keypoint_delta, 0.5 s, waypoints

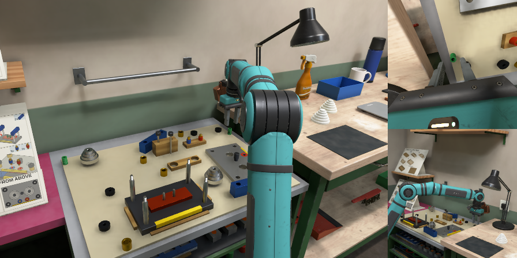R 180 531 1124, 0 100 0, -87 0 -49, 37. Camera 601, 2 45 89, 100 -4 0

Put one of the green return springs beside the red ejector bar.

R499537500500499501500499501
